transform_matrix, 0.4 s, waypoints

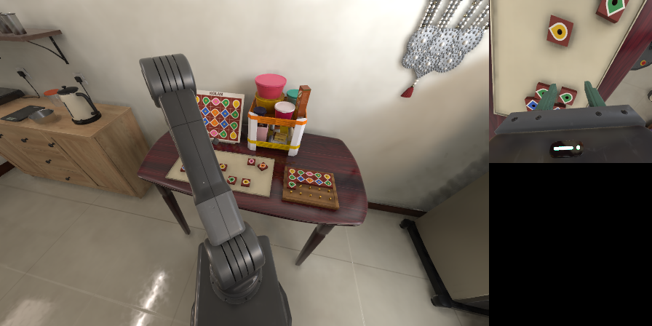R 575 136 71, -1 -1 -100, -100 -10 1, 54. Base. Camera -88 -8 734, 70 -8 -71, -11 -99 0
matrix: 0.096 -0.995 -0.007 0.575 -0.995 -0.096 -0.009 0.136 0.009 0.008 -1.000 0.071; gripper: 0.054
base: 0.000 0.000 0.000

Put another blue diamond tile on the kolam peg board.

matrix: -0.193 -0.981 0.001 0.613 -0.981 0.193 -0.001 0.246 0.001 -0.001 -1.000 0.042
